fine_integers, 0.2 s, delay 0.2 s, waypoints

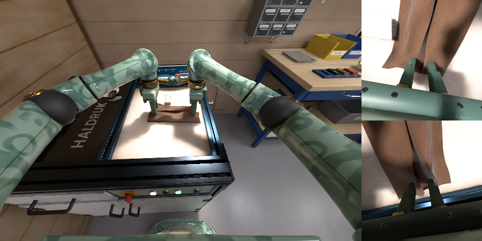R 580 -59 933, -5 1 -100, 100 -3 -5, 26. L 584 123 933, -5 0 -100, -100 3 5, 26. Base. Head 0 49. Camera 163 0 1326, 66 0 -75, 0 -100 0
58023,-5935,93267,-22286,-21519,437,2570,58385,12330,93300,21631,-22322,-563,2555,0,0,0,4,8501

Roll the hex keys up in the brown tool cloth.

58254,-6033,94605,-22184,-21449,634,2570,58616,12532,94437,21761,-22456,-288,2555,-16,2,-6,20,8507
